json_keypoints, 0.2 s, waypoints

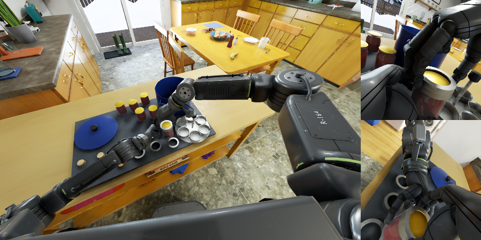R 461 15 129, 1 -3 -100, -6 100 -3, 49, tips 13 8 104, 20 68 105, 7 70 105, -8 36 47, -19 35 42. L 457 16 82, 9 -88 -46, -99 -11 1, 46, tips 13 -11 104, 19 -71 105, 4 -70 105, -8 -34 53, -18 -33 48. Base. Camera 129 -9 583, 61 -8 -79, -12 -99 0
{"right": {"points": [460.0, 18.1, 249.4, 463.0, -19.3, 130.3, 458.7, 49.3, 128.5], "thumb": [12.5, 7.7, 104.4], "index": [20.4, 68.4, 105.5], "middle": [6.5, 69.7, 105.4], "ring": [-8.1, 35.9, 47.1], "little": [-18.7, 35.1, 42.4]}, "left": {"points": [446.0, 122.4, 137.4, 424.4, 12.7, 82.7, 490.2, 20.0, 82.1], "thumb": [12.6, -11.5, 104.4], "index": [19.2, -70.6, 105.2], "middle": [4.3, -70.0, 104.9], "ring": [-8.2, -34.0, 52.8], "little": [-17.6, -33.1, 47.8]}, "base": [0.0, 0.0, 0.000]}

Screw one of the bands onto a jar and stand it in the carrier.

{"right": {"points": [458.4, 17.2, 251.0, 445.7, -6.5, 131.0, 471.6, 40.3, 131.0], "thumb": [15.3, 44.4, 94.5], "index": [18.0, 50.1, 102.4], "middle": [5.7, 51.2, 100.5], "ring": [-8.1, 35.1, 47.7], "little": [-17.8, 34.5, 43.1]}, "left": {"points": [409.4, 114.3, 137.6, 435.5, 7.5, 83.1, 481.2, 31.2, 83.0], "thumb": [13.6, -30.4, 100.4], "index": [19.2, -58.6, 104.2], "middle": [5.3, -60.0, 102.9], "ring": [-8.2, -34.0, 51.2], "little": [-17.2, -34.0, 47.0]}, "base": [0.0, -0.1, 0.000]}
